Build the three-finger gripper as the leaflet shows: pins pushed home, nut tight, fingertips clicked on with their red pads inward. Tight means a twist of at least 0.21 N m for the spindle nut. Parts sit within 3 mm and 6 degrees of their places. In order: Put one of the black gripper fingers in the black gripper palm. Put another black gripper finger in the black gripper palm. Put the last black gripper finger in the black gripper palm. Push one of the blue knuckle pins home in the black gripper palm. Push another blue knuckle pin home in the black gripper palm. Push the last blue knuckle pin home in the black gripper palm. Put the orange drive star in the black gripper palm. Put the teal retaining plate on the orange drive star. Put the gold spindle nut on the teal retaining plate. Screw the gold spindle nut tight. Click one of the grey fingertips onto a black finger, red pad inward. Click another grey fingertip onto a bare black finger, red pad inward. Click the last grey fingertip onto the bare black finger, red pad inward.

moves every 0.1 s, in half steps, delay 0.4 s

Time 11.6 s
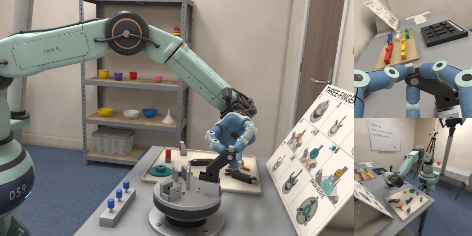C514 R529552401477513403434571525018t500484644i516508645m485509645e471497454

R499518503494502500500i479496490
R499498496502500499500
hold
hold
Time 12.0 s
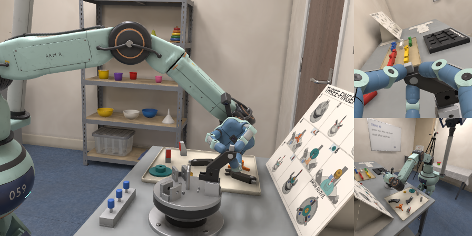C514 R530553403477502403434573517018t500483645i517506645m486507645e472503456

hold
Rt500509496i479496489m516494491
R500502500
R501500502498500501500
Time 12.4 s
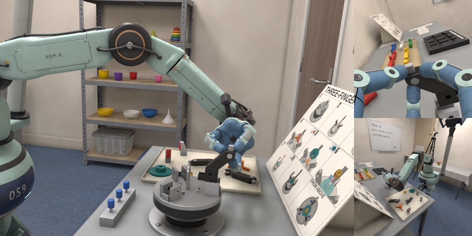C514 R529553402477502403434573517018t500484644i517508645m486509645e473503456

R501496502
R500492500498500501500
R500490500i478495488m517493490
R500492500
Rt501507497i480493490m519494490
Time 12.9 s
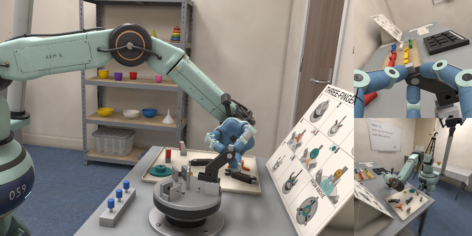C514 R530553403477501403434573517018t500484644i517509645m486509645e473504456

hold
hold
R499500498507500502500
R499498496518498502500i481492489m521495489
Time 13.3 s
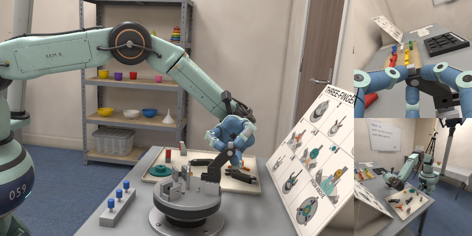C514 R530551403477500403434573516018t500485644i515511644m484508645e472503456

R497496493525498504500
R497496493527498505500
R498500494522498502500
R499504496511500500500
